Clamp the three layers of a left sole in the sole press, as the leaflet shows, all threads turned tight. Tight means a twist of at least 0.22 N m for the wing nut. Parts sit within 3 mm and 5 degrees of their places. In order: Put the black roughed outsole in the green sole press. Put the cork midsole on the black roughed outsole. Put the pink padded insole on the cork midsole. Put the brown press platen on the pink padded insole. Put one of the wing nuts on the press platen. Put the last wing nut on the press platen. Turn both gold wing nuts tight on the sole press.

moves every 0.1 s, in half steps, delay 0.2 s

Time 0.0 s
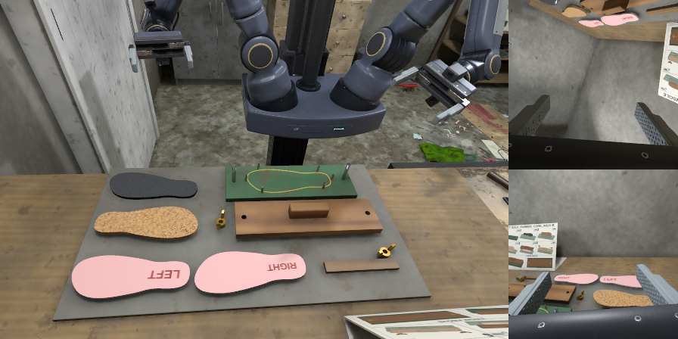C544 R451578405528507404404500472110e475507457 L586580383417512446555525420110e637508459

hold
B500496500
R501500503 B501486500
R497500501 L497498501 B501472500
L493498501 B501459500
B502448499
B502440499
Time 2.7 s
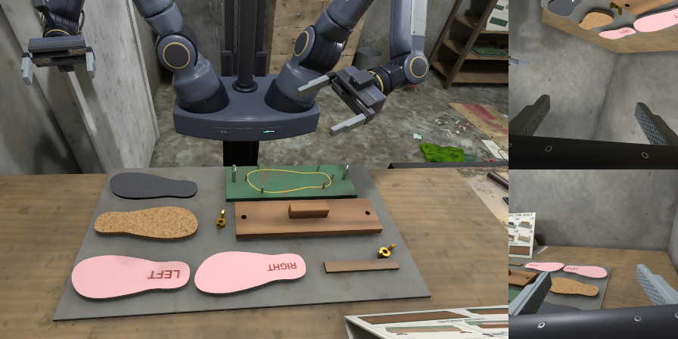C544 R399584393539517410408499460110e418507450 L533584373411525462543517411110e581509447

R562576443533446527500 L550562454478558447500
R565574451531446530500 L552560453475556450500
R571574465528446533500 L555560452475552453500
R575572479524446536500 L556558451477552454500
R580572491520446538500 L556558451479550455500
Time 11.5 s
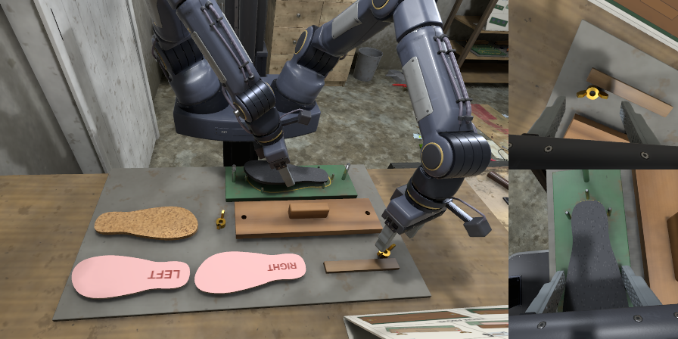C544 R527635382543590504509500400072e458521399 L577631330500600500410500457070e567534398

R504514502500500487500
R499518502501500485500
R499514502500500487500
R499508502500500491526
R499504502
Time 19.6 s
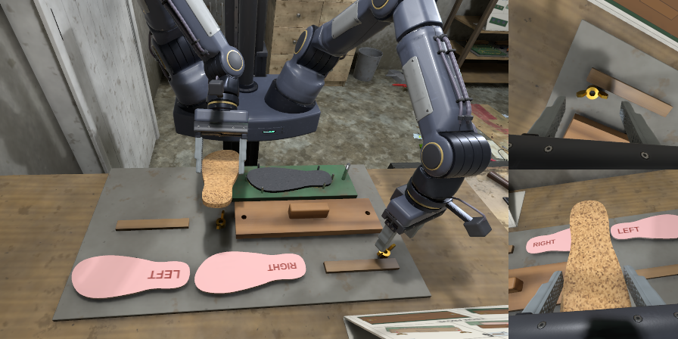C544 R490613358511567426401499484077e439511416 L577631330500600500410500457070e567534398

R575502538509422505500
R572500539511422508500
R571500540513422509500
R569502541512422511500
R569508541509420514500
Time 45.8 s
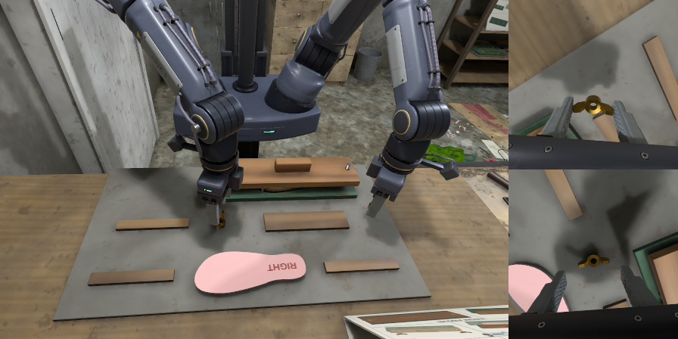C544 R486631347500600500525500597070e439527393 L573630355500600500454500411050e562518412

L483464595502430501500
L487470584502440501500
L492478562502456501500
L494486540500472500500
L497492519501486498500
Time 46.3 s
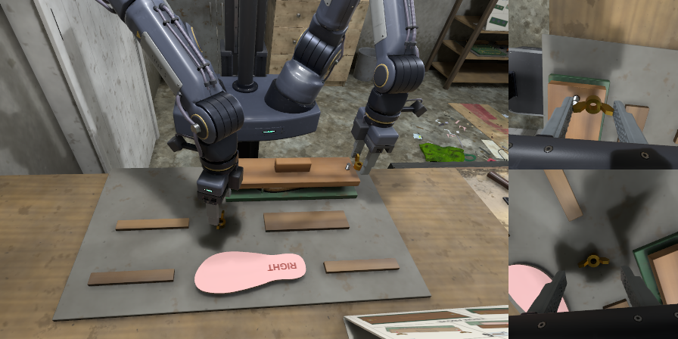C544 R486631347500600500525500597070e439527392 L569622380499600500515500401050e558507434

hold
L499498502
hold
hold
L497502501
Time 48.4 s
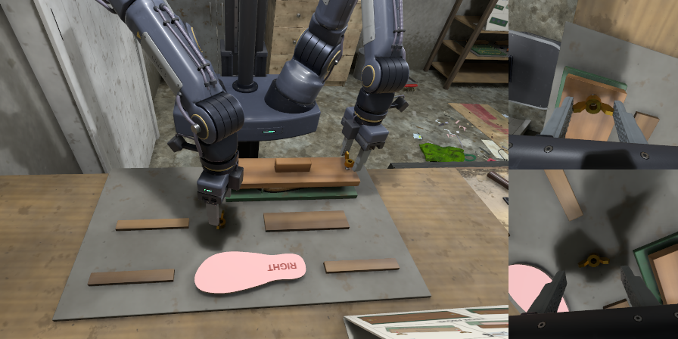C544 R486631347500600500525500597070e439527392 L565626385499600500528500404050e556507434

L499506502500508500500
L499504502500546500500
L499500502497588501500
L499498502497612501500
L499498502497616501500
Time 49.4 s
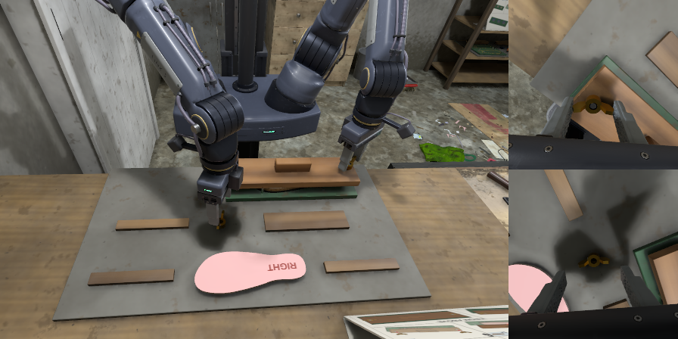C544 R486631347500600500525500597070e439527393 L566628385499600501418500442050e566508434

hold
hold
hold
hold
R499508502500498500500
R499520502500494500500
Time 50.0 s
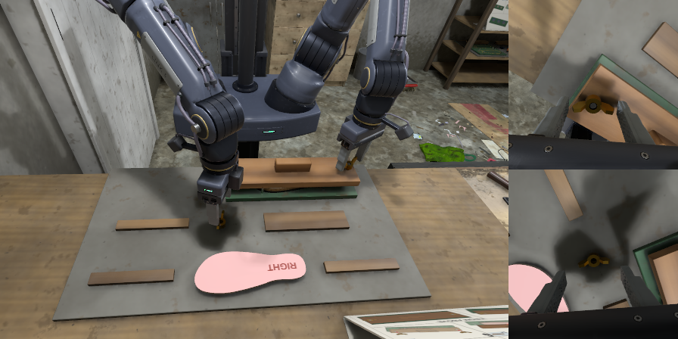C544 R486631347500600500525500597070e439527392 L565628385499600501417499444061e567508434

R499536502500492500500
R499546502500492500500
R498544504500494500500
R498534504500496500500
R501522503
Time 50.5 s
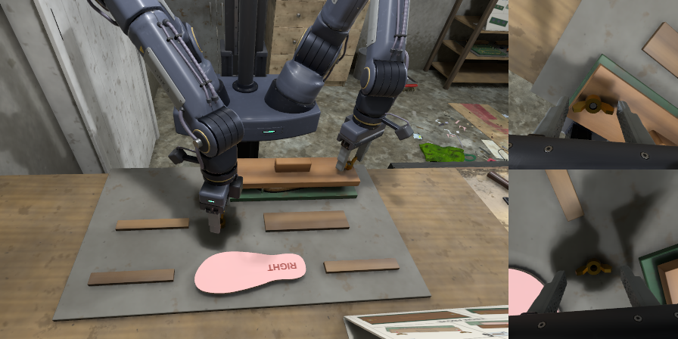C544 R486639347500600500520500598070e440531389 L565628385499600501417499444061e567508434

R501510503
R499502502
hold
hold
R500498500500500500469
hold
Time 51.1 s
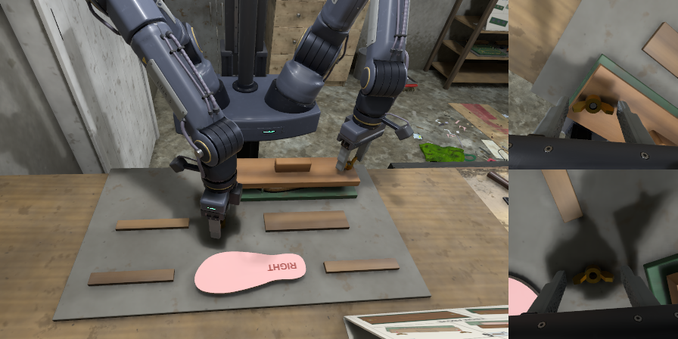C544 R486643348500600500519500598070e441533387 L565628385499600500417499444061e567508434

hold
hold
hold
hold
hold
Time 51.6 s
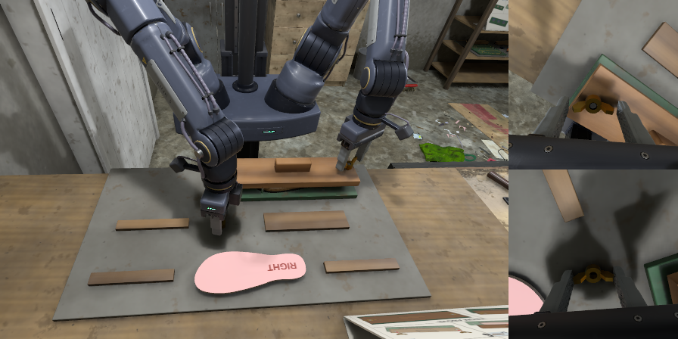C544 R486643347500600500519500598051e441533387 L565628385499600501417499444061e567508434

hold
R499486502
R499470506500498500500
R505446521500492500500
R510430541500484500500
R518424573500470500500 L499498502
R524434599499458502500e481454553
R527452610501454503500e485462549
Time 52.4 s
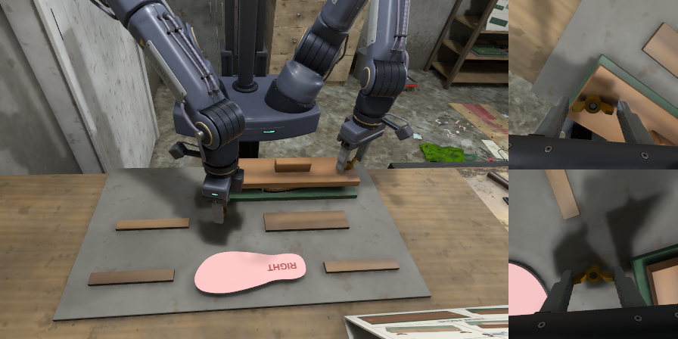C544 R487633351500600500513500599051e439527393 L565628385499600501417499444061e567508434

R527464607502454501500
R520474586502464501500
R513482557500478500500
R505490528500490500500
R502496510
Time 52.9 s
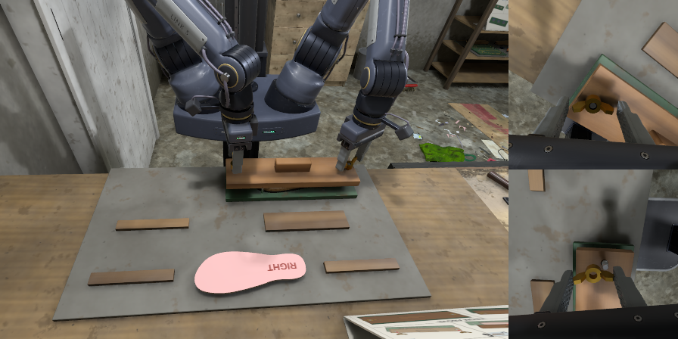C544 R493621376499600499476501597051e436517405 L565628385499600501417499444061e567508434

hold
hold
R497502501
R496508500
R493512501
R491516500
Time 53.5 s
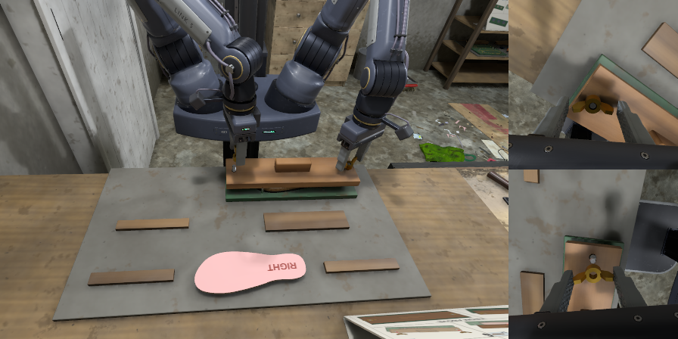C544 R493621380499600499472501596051e436517406 L565628385499600501417499444061e567508434

R491516500
R495514502502500501500
R497512501
R500508500
R499506502
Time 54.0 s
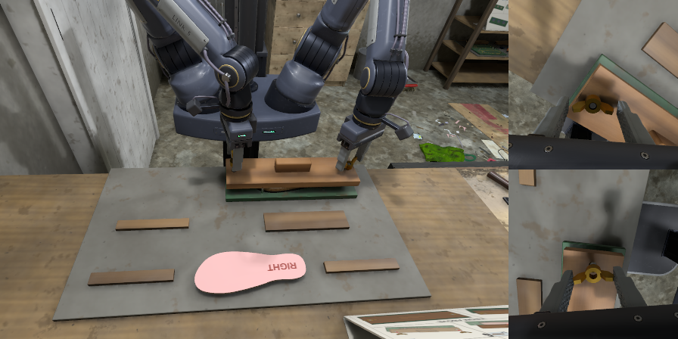C544 R492625379498600500472499596051e436518404 L565628385499600501417499444061e567508434

hold
hold
hold
R501502503
R501506503
R499508502
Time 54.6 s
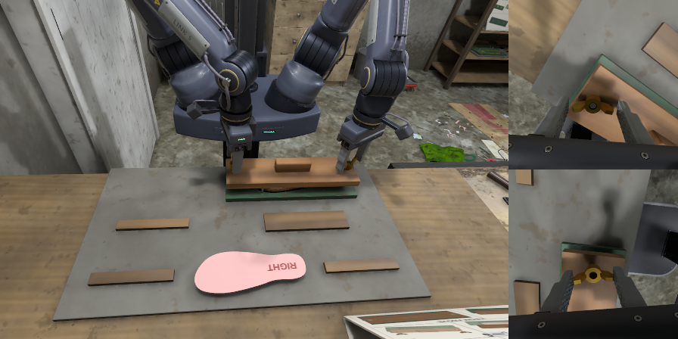C544 R492626379498600500472500596051e437518404 L565628385499600501417499444061e567508434

R499508502500508500500
R499506502498546499500
R501502503498588499500
R501502503498610499500
R501502503498616499500
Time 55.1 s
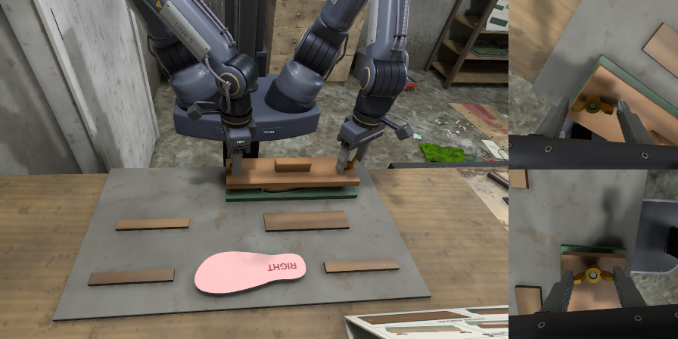C544 R492628379498600500493500600051e439517404 L565628385499600500417499444061e567508434

R501502503496620498500
R501502503497608501511
R501500503497570501500
R501500503497528501500
hold
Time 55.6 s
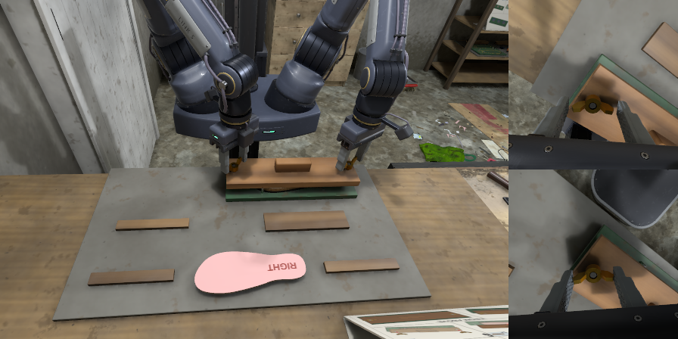C544 R492628379499600500575501566051e444514408 L565628385499600501417499444061e567508434

R499500502500500500500
hold
R501498498 L497498505
R511496483 L487496520
R520494467499500497500 L481494535499500497500
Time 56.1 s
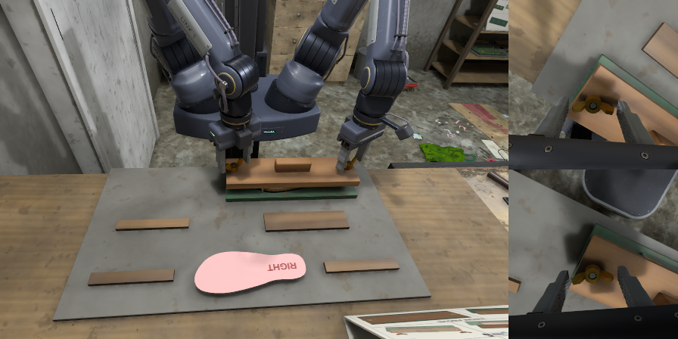C544 R492628379499600500582501557062e446514409 L565628385499600501417499444061e567508434

R499496454 L499494549
R472498451 L526496553
R450498462 L551498541
R437498482500500500500 L563500522
R436498509 L561500496
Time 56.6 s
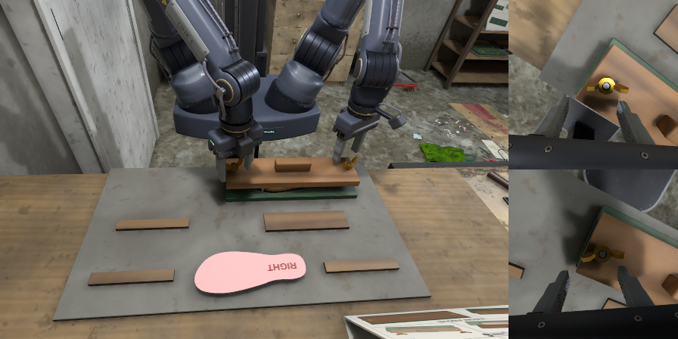C544 R491627369500600500582500557062e443516405 L567627395500600500417500444061e570506444

R447500531 L551500473
R471500550 L527500453
R496500559 L502498445
R526500553 L475498450
R546500536 L453500468
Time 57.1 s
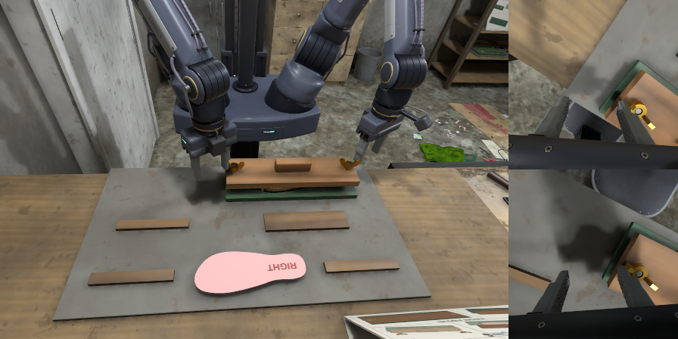C544 R479627375500600500583500556061e437513412 L579627389499600500417500444061e571508437

R557500508 L441500496
R554498479 L445498523
R537498456 L464498546
R510498447 L488500560
R480500448 L517500557
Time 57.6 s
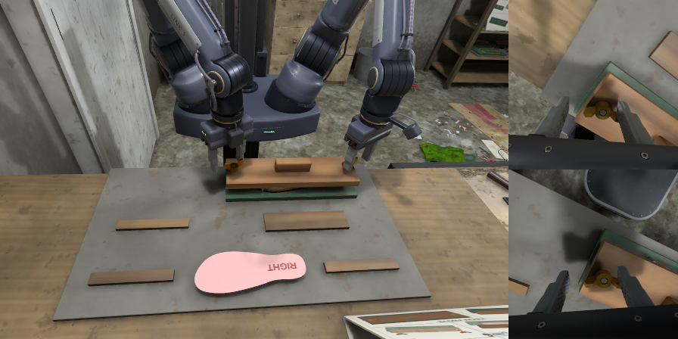C544 R489627378499600500582500557061e443514410 L569627385500600500417500444061e567508435

R456500463 L541500542
R440500488 L555500516
R441500516 L557498487
R459500544 L540498460
R482500559 L516500445
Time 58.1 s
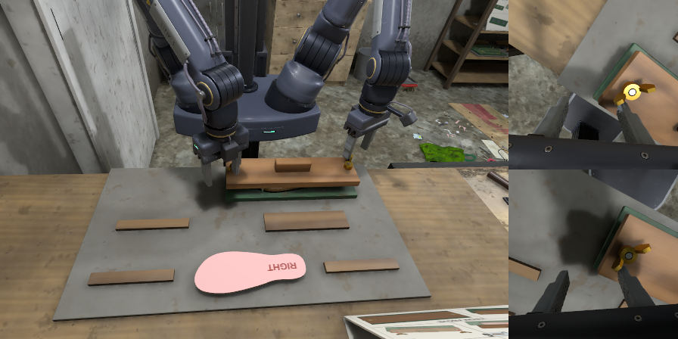C544 R482628369500600500583499556062e438515408 L575627395499600500417499444062e572507443

R513500557 L486500445
R537498545 L462498457
R553498519e525506484 L447498485
R557498494e529512470 L441498509
R543500466 L454500539
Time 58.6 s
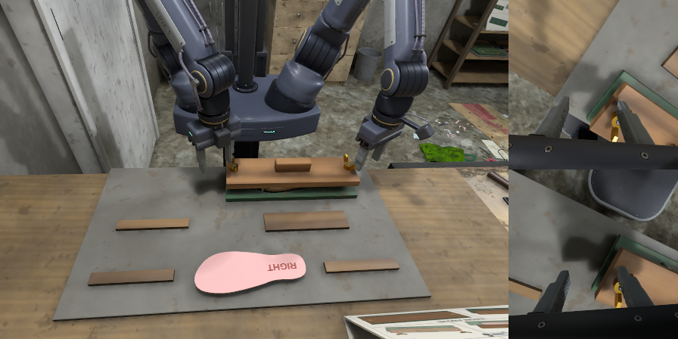C544 R483628380500600500583500556061e440513412 L574627384500600501417500444061e568509434

R524500447 L474500557
R493500446 L507500558
R465498454 L534498550
R446498478 L552498526
R441500505 L557500499
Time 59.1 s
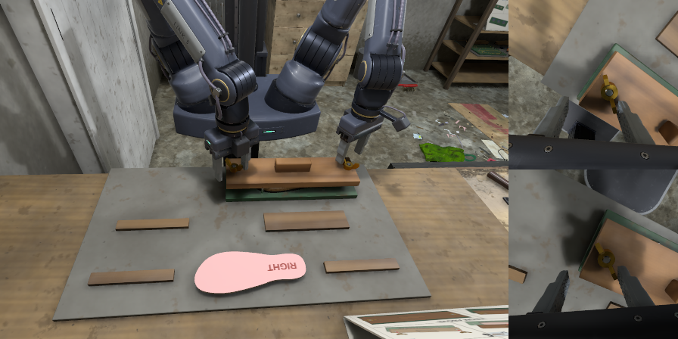C544 R489628370500600500582500557062e442516405 L569627394500600500417500444062e570506442

R449500532 L548500469
R470500552 L529500450
R500500559 L498498444
R528500554 L472498451
R549500531 L451498474
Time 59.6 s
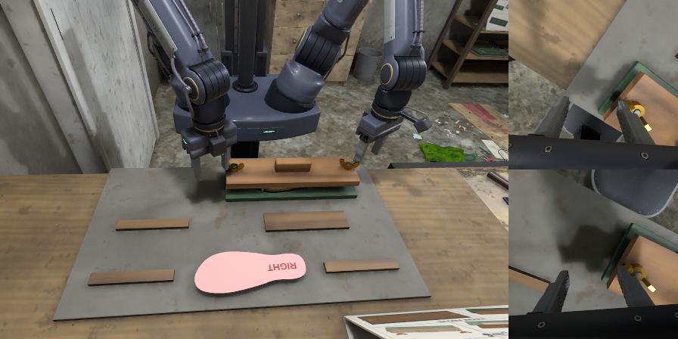C544 R479628374500600500583500556062e436514410 L579628390499600501417500444061e572508438

R558500506 L442500498
R550498475 L446500528
R533498454 L465500549
R504498446 L496498559
R477500449 L523498555
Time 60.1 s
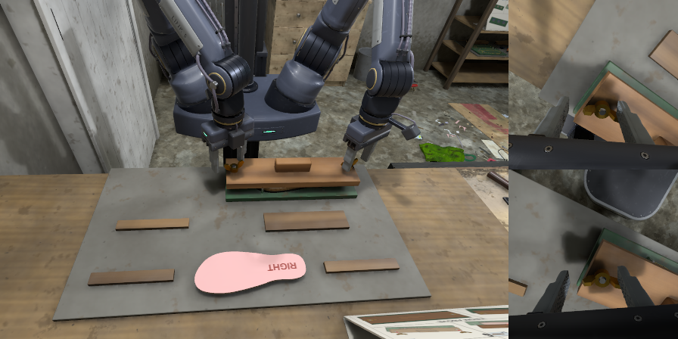C544 R489628378499600500582500557061e443514409 L568628386500600500417500444061e567508435

R453500468 L545500535
R441500491 L557500512
R446498521 L553500481
R459500546 L539498457
R487500559 L511498445
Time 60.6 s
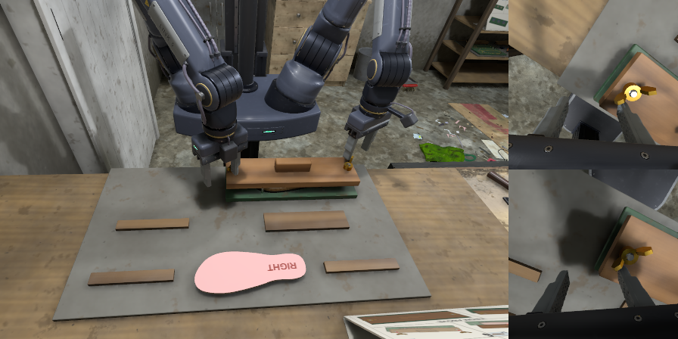C544 R482628369500600500583500556062e438515407 L576628395499600500417499444062e572507442

R514500558 L484500446e477510454
R542498541 L456500463
R556500519 L444498486
R554500488 L447498515
R542500468 L457500534
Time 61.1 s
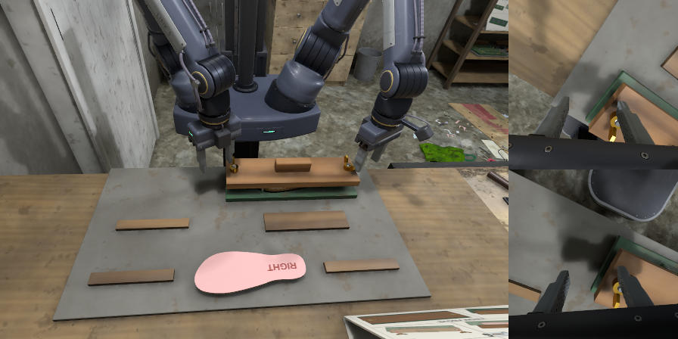C544 R482628380500600500583500556061e439513412 L575628384500600501417500444061e568509433

R527502487 L471502516
R517504516 L483504489
R505502521 L493504483
R500500509
hold
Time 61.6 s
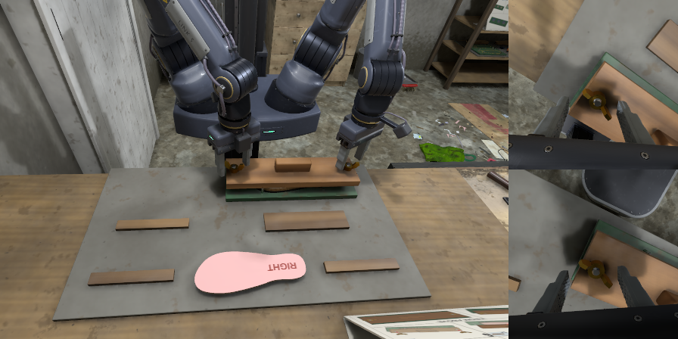C544 R492629378500600500582500557062e445515407 L566629386500600500417500444061e565508434

R498498504500500500474 L499498502500500500474
R499498502
hold
hold
hold
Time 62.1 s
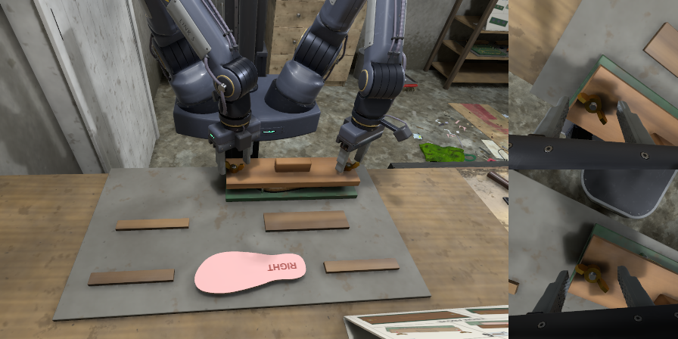C544 R492629379500600500582500557054e445514408 L565629385500600500418500443048e564508433

hold
hold
hold
R499500502500542500500 L499498502500542500500
R499500502500584500500 L499498502500584500500
R501498503500602500500 L501498503499600502500
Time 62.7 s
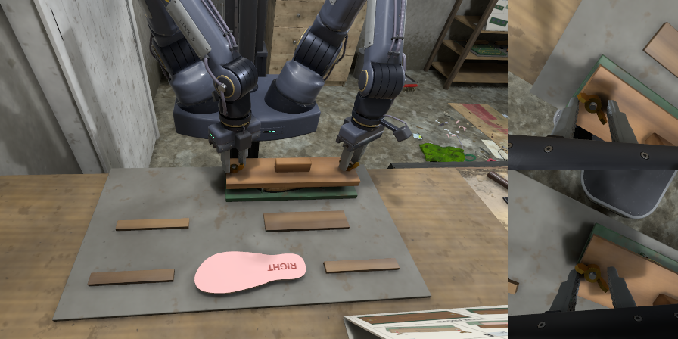C544 R492629379500600500588500547036e446514408 L565629385500600501412500453035e565508433

R501498503500604500500 L500498500497602501500
R501498503500602500500 L500498500498602499500
R501498503500604500500e522492514 L499498502500606500500
R499498502498602499500 L499498502500604500500
R499498502500600500500 L499498502500600500500
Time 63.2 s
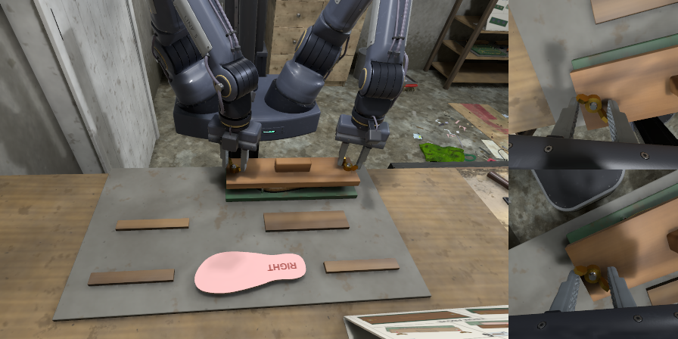C544 R492629379500600501594500466036e452512412 L566629385500600500406500534036e571509434

R501498503500586500500 L499498502498584499500
R501498503500566500500 L499498502500566500500
R501498503500546500500 L499498502500548500500
R501498503500534500500 L499500502500534500500
R501500503500520500500 L499500502500520500500
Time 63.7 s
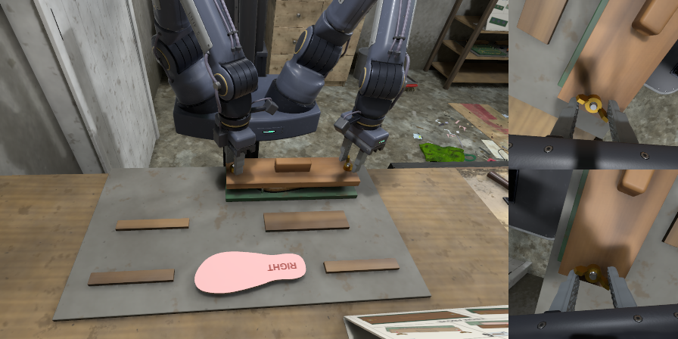C544 R492629379500600500546500411036e457510416 L565629385500600500454499589036e576510435

hold
hold
R501500503498502499511 L499500502500502500511
hold
hold
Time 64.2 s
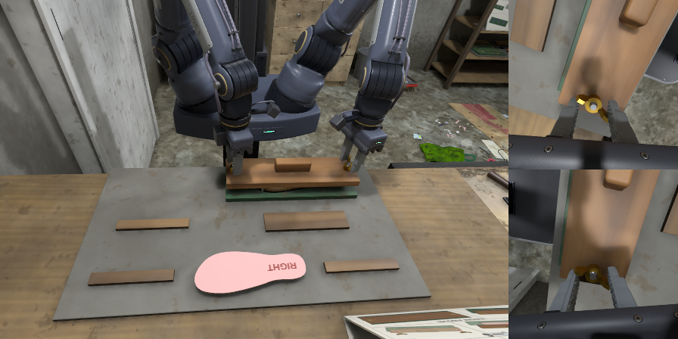C544 R492629379500600500536500407037e459510417 L565629385500600500464499593036e576511435

hold
hold
R499498502
R499496502500502500522 L499496502498502499522
R499490502 L499490502
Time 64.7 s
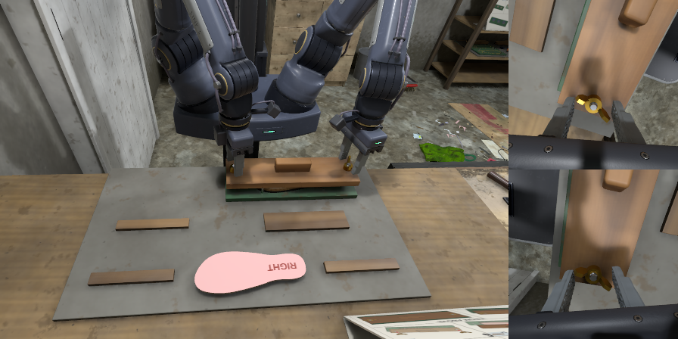C544 R492629379500600500535500406048e459510417 L566629385500600501465499594047e576511434

R499482502 L501480503
R495466502502502496500 L504466505502502496500
R491452504503504490500 L511452506505504491500
R482444508507510479500 L524442511506510480500
R475442514509514471500 L534438516509516471500
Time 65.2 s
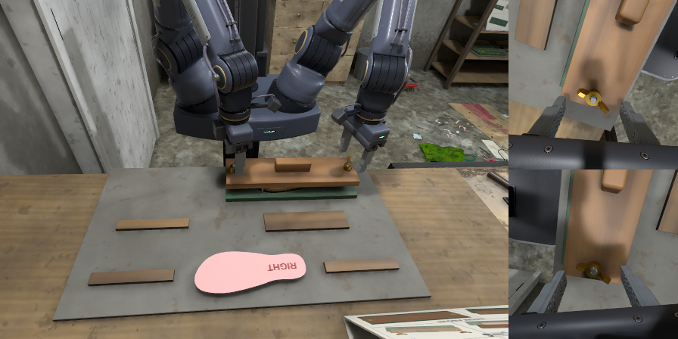C544 R492622379503600501533500406070e454508421 L567622385503600501467500594069e576509440

R468438513511518463500 L546436520511520463500
R466436513511522458500 L552436521509520457500
R467440512508522459500 L550440520507520456500
R469444511506520463500 L547444518507520461500
R477458508504514471500 L535458512504514471500
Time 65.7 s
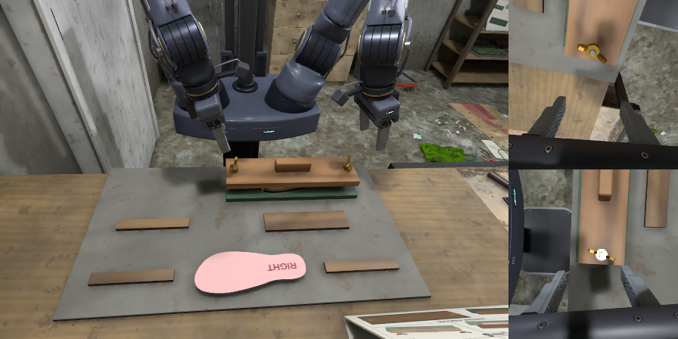C544 R485608382532595506518500402070e435506430 L577608389531595506481500598069e575507447

R486472504503508481500 L523472508503508481500
R494486503500504491500 L512488504501504489500
L504496502
R499500502500500500500
hold
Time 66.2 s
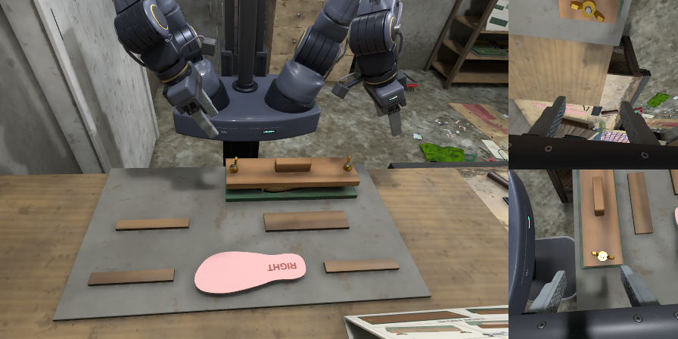C544 R481600383550587504509499400070e425506440 L584600391549587505490500600069e575506451

hold
hold
R500498504 L500500504
R500500504
hold
hold
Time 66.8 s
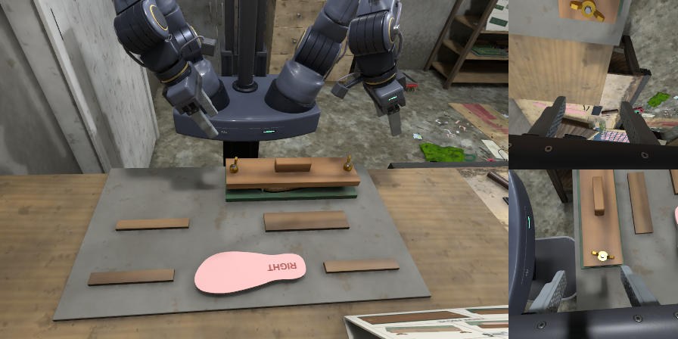C544 R480601383550587504509500400070e425506440 L584600391549587505490500600069e575506451

hold
hold
hold
hold
hold
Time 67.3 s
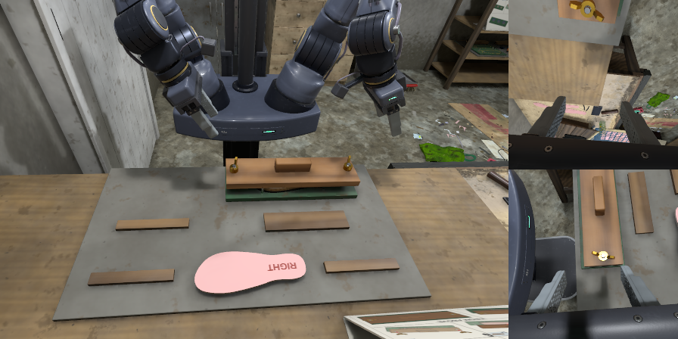C544 R480601383550587504509500400070e425506440 L584600391549587505490500600069e575506451

hold
hold
hold
hold
hold
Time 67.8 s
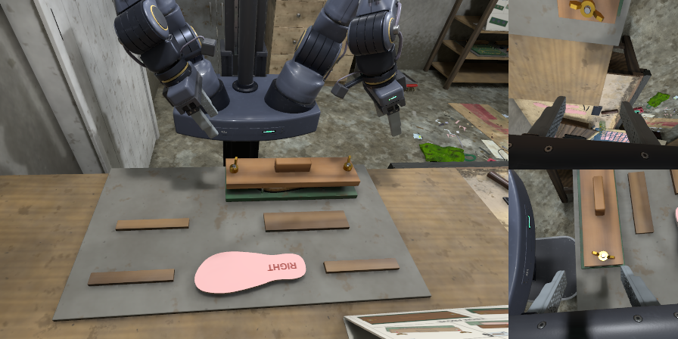C544 R480601383550587504509500400070e425506440 L584600391549587505490500600069e575506451

done
